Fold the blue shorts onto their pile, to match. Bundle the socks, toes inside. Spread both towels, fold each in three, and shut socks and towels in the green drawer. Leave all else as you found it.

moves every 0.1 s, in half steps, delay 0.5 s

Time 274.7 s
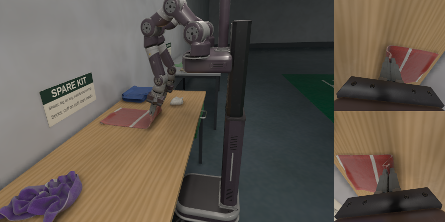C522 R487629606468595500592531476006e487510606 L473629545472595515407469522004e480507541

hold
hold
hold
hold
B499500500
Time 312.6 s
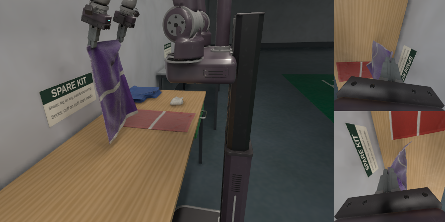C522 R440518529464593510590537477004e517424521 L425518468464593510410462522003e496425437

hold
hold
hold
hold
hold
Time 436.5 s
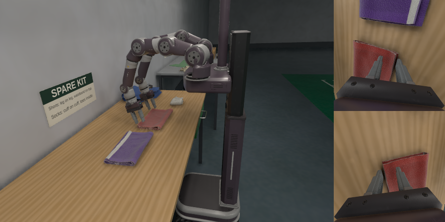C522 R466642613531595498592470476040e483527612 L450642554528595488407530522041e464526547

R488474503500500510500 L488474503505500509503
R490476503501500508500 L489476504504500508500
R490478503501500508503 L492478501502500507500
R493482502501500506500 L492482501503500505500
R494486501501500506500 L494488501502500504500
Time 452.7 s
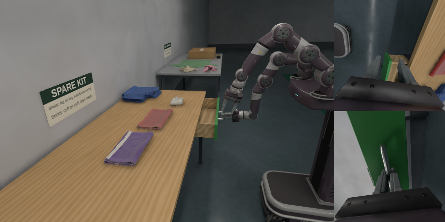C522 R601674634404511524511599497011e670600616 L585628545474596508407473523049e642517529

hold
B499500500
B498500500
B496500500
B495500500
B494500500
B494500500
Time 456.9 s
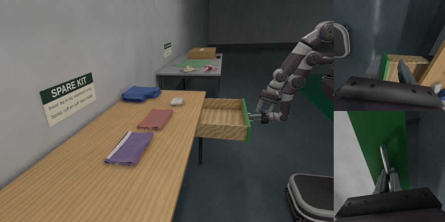C522 R651674621403511524510599498011e720600604 L634627533474596508407473523049e691517517

B492500500
B493500500
B494500500
B495500500
B496500500
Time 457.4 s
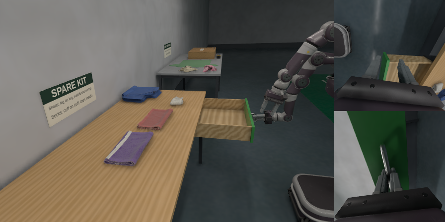C522 R657674619403511524510599498011e725600603 L640627532474596508407472523049e697517515

hold
B498500500
hold
hold
hold
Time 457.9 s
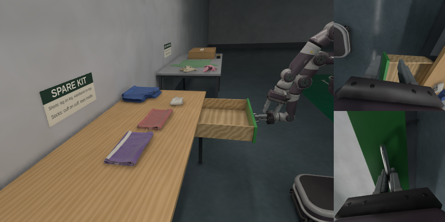C522 R660674619403511524510599498011e728600602 L643628531474596508407473523049e700517515

hold
R503498500500500500500
hold
hold
hold
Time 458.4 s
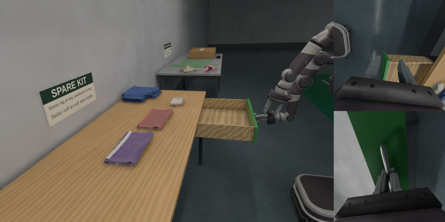C522 R660674618403511524510599498011e729600602 L643628531474596508407473523049e700517514

R500498500
hold
hold
hold
R500498500500500500528
hold
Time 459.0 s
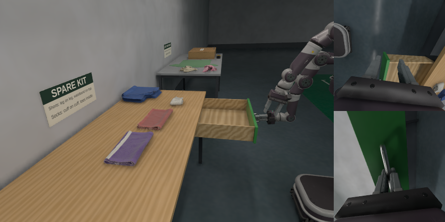C522 R660674618403511523510599498011e729600602 L643627531474596508407473523049e700517515

hold
hold
hold
hold
R510498497
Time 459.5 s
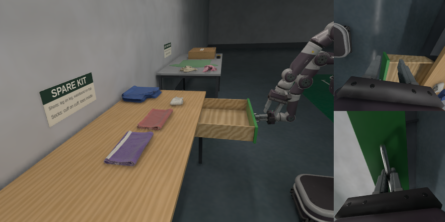C522 R660674618403511523510599498039e728600602 L643627531474596508407472523049e700517515

R519496495500500500504
R528494494499500502500
R532494495499500502503
R536492493500500500500
R537488491500500497500
R536488493499500494500
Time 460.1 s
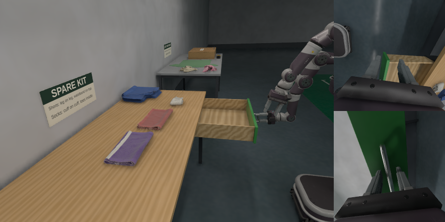C522 R662674618403511524511599497043e729600602 L643627531474596508407472523049e700517515

R532486495498500493504
R524488496499500494500
R518490496501500496500
R511494499500500497500
hold
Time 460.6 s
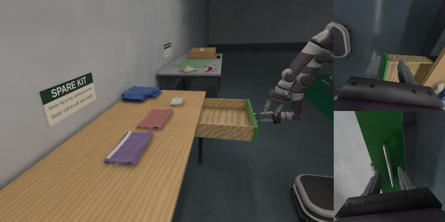C522 R671672616404513523513599497046e730596602 L643627531474596508407473523049e700517515

R501498498
hold
hold
R502492501498502496500 L504498501
R503486505495504491503 L506498502
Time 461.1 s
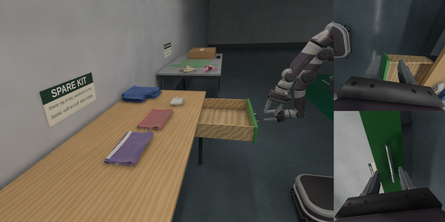C522 R675670615404517523517598496050e731592602 L643627531474596508407472523049e700517515

R504478508490504484500 L508498503500500497500
R505474509488504480500 L509498505
R505470509486506476500 L509498507500500497500
R507468511484508475505 L511498509500500497500
R507468511484508475500 L511498509500500497500
R507468511485506473500 L513498510501500496500
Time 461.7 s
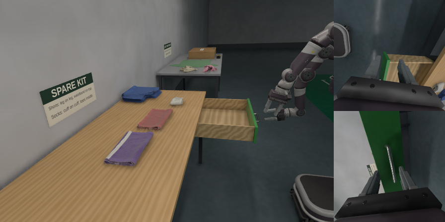C522 R676667616406525524523597491053e729585602 L644627532474596508406473523049e700517515

R507466513484508475500 L513498510501500496500
R509468515486510476503 L511496509500500497500
R509470517484512478500 L513496510500500497500
R508470522483514479500 L513498513500500497500
R509470525482518481500 L515498514500500497500
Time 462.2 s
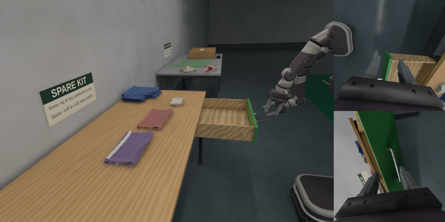C522 R678659619416549525544587477058e728562604 L647627534478597508406476523049e701517516

R509470525482518481500 L515498514500500497500
R510470523482518481500 L513498513500500497500
R510470523482516481503 L513498513500500497500
R510470523483516479500 L513496513501500496500
R510470523485518480500 L513496513501500496500
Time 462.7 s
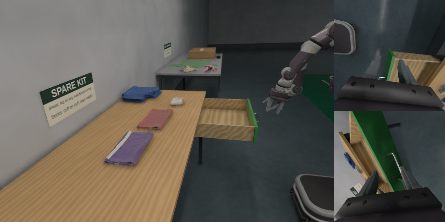C522 R680651624431568525556571458061e731544606 L650627537480598507405479523049e702516518

R510470520484518482500 L513496513500500497500
R511470521482518481500 L513498513498500496500
R514470524484518482500 L515498514
R519474525485520483500e498470516 L516498515500500497503e502500504
R523476523487522485500e480464525 L519498515501500496500e503500505
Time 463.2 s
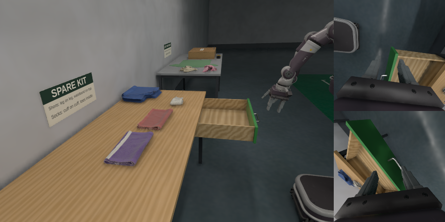C522 R683644630449583522559553439064e735531608 L653627541484598507404482523049e703516520

R524480521488522486500e467460533 L517498514498500496500e502502504
R518490516493514492500e472472526 L511498509e502502507
R509498507498506496500e484492510 L505498504
Re489496507 Le500500500
hold
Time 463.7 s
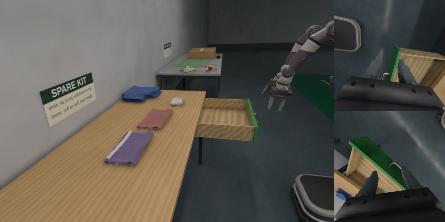C522 R687636636467593517553533422064e735521612 L656627545487599506404486523052e704516523

Re487496507 Le500502497
R505494504498504499500 L504498501501500498500
R511490509494510495500e493488512 L508498506e501502498
R515488510492514494500e503490510 L513498510500500497500e501502506
R522486514492516491500e511494509 L514496511500500497503e501500508
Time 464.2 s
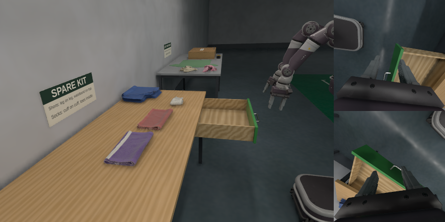C522 R689635638472595516549528417064e731517616 L658627546488599505404487523052e705516524

R527480521491520488500e517492508 L516498512498502496500e503502510
R530476523488524486500e517490511 L519496515498500496500e504502511
R528476522488524486500e516492512 L519496518498500496500e504502511
R528478522488524486500e515496514 L518498516500500497500e504502511
R528478522487526487500e513498515 L519498515500500497500e503502510
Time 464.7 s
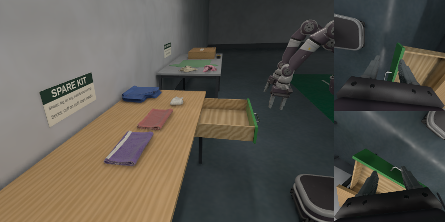C522 R692633640478597513542521412064e731515618 L660626549490599505403489523053e705516525

R540478524489526489500e518494516 L520498516499500494500e504502511
R561480525493526492500e529486518 L524498518499500494500e505502514
R579484526497526495500e539482518 L528498519498500496500e506502515
R586486527498526496500e544482519 L530498521497500495500e508502516
R583486527498524496500e543484516 L528498519497500495500e508504516
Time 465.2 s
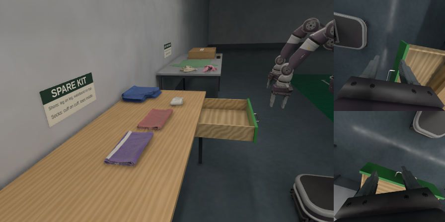C522 R700627647493600505523506403064e736512622 L664626553493600504403492524055e707516528

R577486525498524496500e542486515 L525500517498500496500e507504513
R567488522498520496500e536490513 L522500514498500496500e507502511
R553488516500516497500e528492509 L516498512e504502508
R535492510498510499500e518496506 L511498506500500497500e501502506
R516496502e508500503 L506498502e500502503
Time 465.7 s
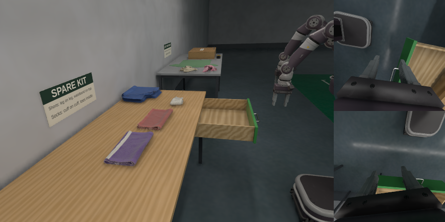C522 R719623654498600501499501400064e746508626 L671626559498600501403497524055e710516532

Re499500502 Le500502500
R501498498501500498500
hold
hold
B501501500
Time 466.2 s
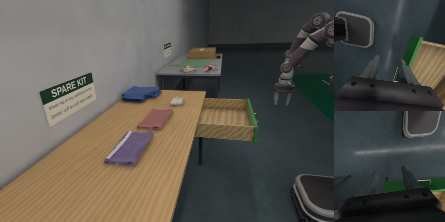C522 R731621659499600499486499401064e753506629 L675626562500600500403500524055e711516534

B505504500
B512508499
B520514499
B527519500
B533523500
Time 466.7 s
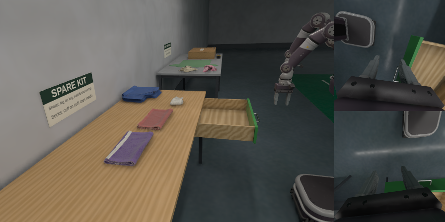C522 R731621659500600500486500401064e753505629 L674626562500600500403500524055e711516534

B539526499
B544530499
B548533499
B551536499
B554538499
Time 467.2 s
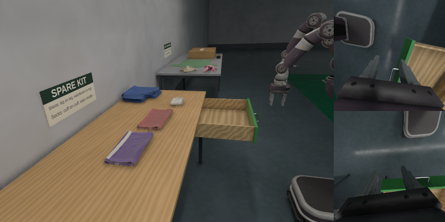C522 R718621653500600500486500401064e740505623 L661626557500600500403500524055e697516529

B557540499
B558540499
B558540499
B558540500
B556539499
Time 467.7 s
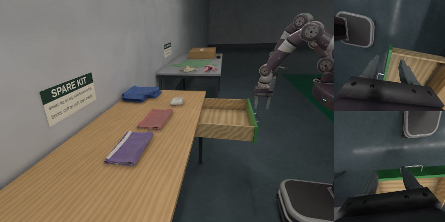C522 R688621643500600500486500401064e710505613 L631626546500600500403500524055e667516518

L502498497 B554538499
B551535499
B547532500
B542529500
B537526499
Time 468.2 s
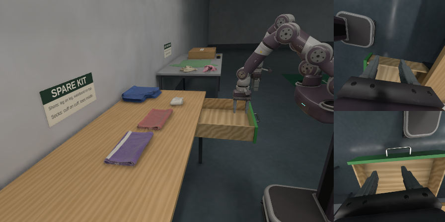C522 R653621630500600500485500401064e675505600 L595626534500600500403500525055e632516505

B531522499
B524517500
B517512500
B511507500
hold
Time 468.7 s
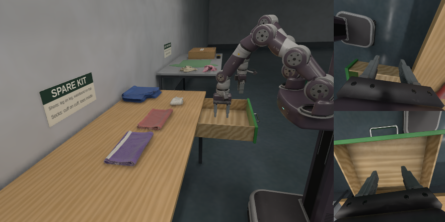C522 R625621620500600500485500401064e647505589 L568626523500600500403500525055e604516495

B506501500
B513500500
B522500499
B530500500
B539500500
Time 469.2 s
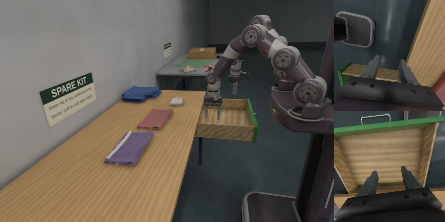C522 R616621616500600500485500401064e638505586 L558626520500600500403500525055e594516492

B546500500
B552500500
B556500500
B561500500
B564500500
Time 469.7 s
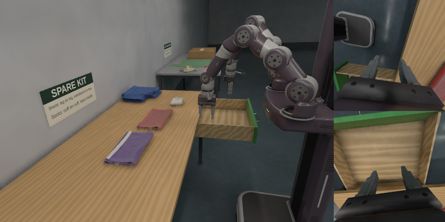C522 R603621619500600500485500401064e625506589 L546626523500600500403500525055e582516495

B566500500
B567500500
B566500500
B564500500
B561500500
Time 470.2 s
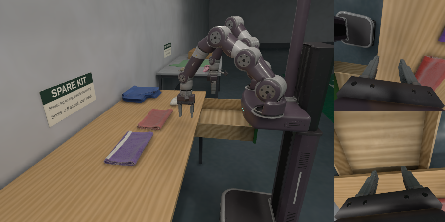C522 R573621627500600500485500401064e595506597 L516626531500600500403500525055e551516503

B558500500
B553500500
B546500500
B539500500
B531500500
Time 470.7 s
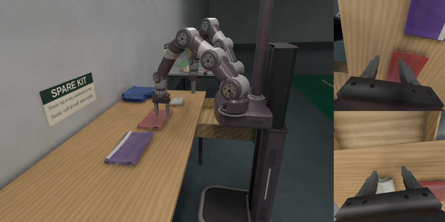C522 R539621636500600500485500401064e561505606 L481626540500600500403500525055e518516512

B523500500
B514500500
B506500500
hold
hold
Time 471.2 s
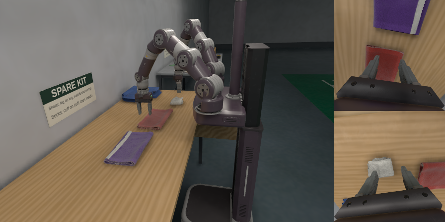C522 R516621643500600500485500401064e538505612 L458626547500600500403500525055e495516518

hold
hold
R497506500503500500500
R500514500508500499500
R502524501511500499500
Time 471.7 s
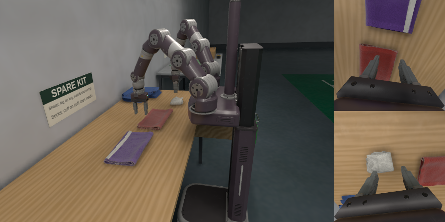C522 R513621643500600500485500401064e535505613 L456626547500600500403500525055e491516519

R500530503514500498500
R499534504515498497500
R496538505517498498500
R496538505516500500500
R499538502514500498500
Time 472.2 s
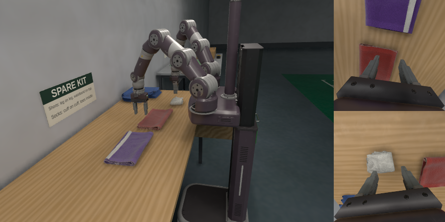C522 R513625644501600504485504401064e533507614 L455626547500600500403500525055e491516519

R499538502514500498500
R499536502513500500500
R502534501
R503534500503500500500
R503528500
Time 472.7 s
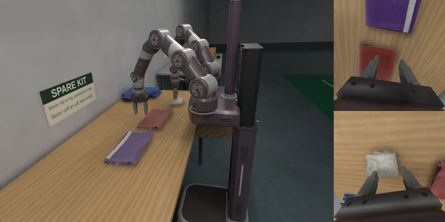C522 R512635646503598518486518403064e527514616 L455626547500600500403500525055e491516519

R502518497
R502506497
R501500498
hold
hold
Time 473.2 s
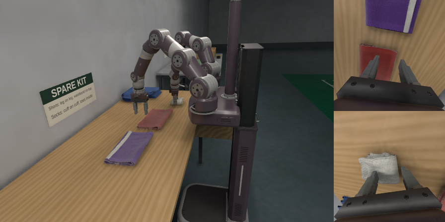C522 R512645647504597524486524404064e525524615 L455626547500600500403500525055e491516519

hold
hold
R501498496
R501500496
hold
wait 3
